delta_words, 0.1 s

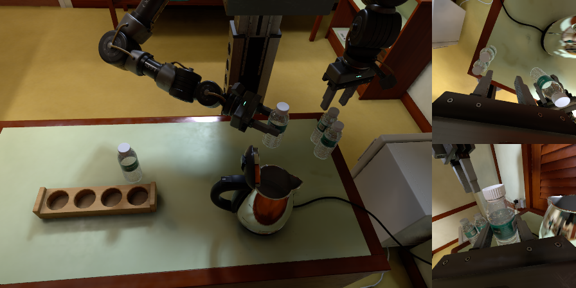R 202 574 504, 90 10 -42, -42 0 -91, 45. L 339 506 530, 0 100 0, -94 0 -34, 48. Camera 1568, 4 80 60, 100 -5 0

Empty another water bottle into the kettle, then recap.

R left 54 down 7 near 7 cw 8 close 4 L right 40 down 35 away 12 ccw 1
